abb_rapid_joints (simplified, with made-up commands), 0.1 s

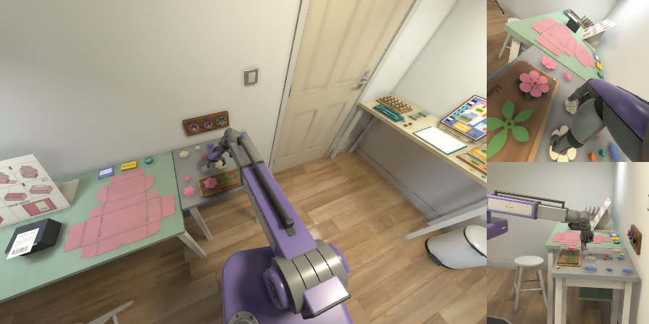R joints -11 83 146 37 -79 -87, 642 231 65, 0 0 -100, -3 100 0, 46, tips 15 2 122, 15 91 122, 6 36 87, -9 32 78, -18 32 70. Torso joints 641. Base. Camera 32 160 816, 63 -10 -77, -15 -99 0
MoveAbsJ [-11.1,83.2,146.3,37.2,-79.1,-86.8], v10, fine, tool0;
g_MoveTo 46.5;
Set_thumb [15.0,2.1,121.9];
Set_index [15.2,90.9,121.9];
Set_middle [6.5,36.4,86.6];
Set_ring [-8.7,31.7,78.4];
Set_little [-18.3,32.4,70.5];
Set_torso [641.5];
Set_base [0.0,0.0,0.0];

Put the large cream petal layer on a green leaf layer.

MoveAbsJ [-9.0,82.5,170.0,37.0,-76.2,-84.7], v1000, fine, tool0;
g_MoveTo 44.6;
Set_thumb [14.9,4.2,121.9];
Set_index [15.3,91.5,121.5];
Set_middle [6.5,36.4,86.7];
Set_ring [-8.8,31.6,77.9];
Set_little [-18.4,31.9,70.4];
Set_base [-0.2,-0.2,0.0];
